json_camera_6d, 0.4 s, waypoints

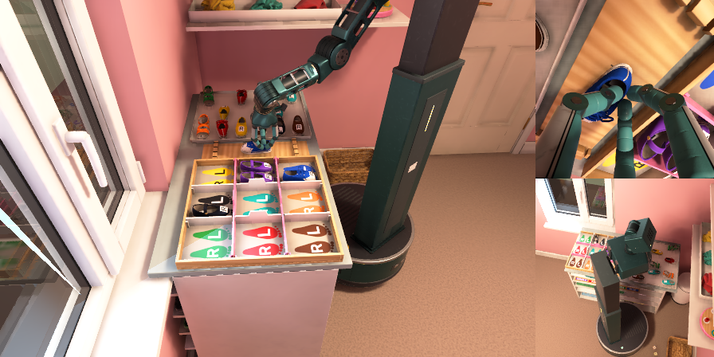R -13 -125 1243, 0 76 65, 16 64 -75, 7, tips 0 -12 153, 10 6 153, -10 6 153. Base. Camera 758, -1 -76 -65
{"arm": {"position": [-0.013, -0.125, 1.243], "rotation": [0.987, -0.109, 0.121, 0.162, 0.639, -0.752], "gripper": 0.007, "thumb": [0.000, -0.012, 0.153], "index": [0.010, 0.006, 0.153], "middle": [-0.010, 0.006, 0.153]}, "base": [0.000, 0.000, 0.000]}

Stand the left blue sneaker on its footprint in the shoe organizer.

{"arm": {"position": [-0.012, -0.129, 1.240], "rotation": [0.984, -0.119, 0.132, 0.178, 0.636, -0.751], "gripper": 0.000, "thumb": [0.000, 0.005, 0.144], "index": [-0.012, -0.007, 0.138], "middle": [0.012, -0.007, 0.139]}, "base": [0.000, 0.000, 0.000]}
